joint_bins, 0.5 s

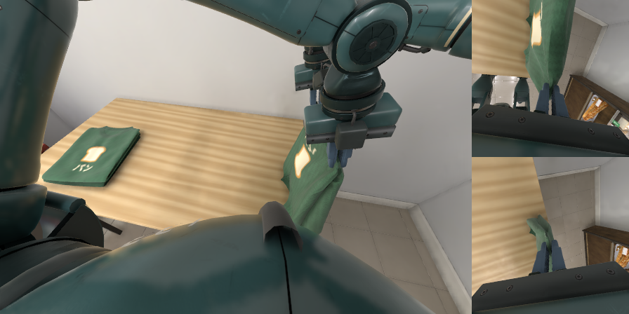R joints 112 13 -111 67 -76 99 -132, 546 -130 322, 0 -31 -95, 1 -95 31, 7. L joints 126 2 -106 99 126 -54 87, 336 -138 337, 1 -33 -94, 1 -94 33, 7. Torso joints 455. Base. Head 12 50. Camera 105 16 578, 63 13 -77, 21 -98 0

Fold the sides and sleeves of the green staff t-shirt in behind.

113 109 127 118 125 119 139 15 123 145 110 157 111 149 132 14 128 128 128 128 128 128
